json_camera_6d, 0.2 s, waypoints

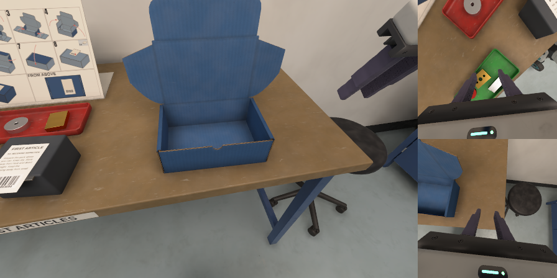R 292 -95 374, -6 33 94, 99 -10 9, 40. L -637 52 345, 3 62 78, 87 37 -32, 63. Base. Head -6 46. Camera 374, 0 -69 -72
{"right": {"position": [0.292, -0.095, 0.374], "rotation": [-0.120, -0.940, 0.320, 0.991, -0.095, 0.093], "gripper": 0.040}, "left": {"position": [-0.637, 0.052, 0.345], "rotation": [0.487, -0.692, 0.534, 0.873, 0.367, -0.321], "gripper": 0.063}, "base": [0.000, 0.000, 0.000], "head": [-0.105, 0.803]}

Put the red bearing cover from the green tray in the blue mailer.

{"right": {"position": [0.292, -0.095, 0.375], "rotation": [-0.120, -0.940, 0.320, 0.991, -0.095, 0.093], "gripper": 0.040}, "left": {"position": [-0.688, 0.070, 0.340], "rotation": [0.541, -0.636, 0.551, 0.841, 0.405, -0.358], "gripper": 0.067}, "base": [0.000, 0.000, 0.000], "head": [-0.108, 0.802]}
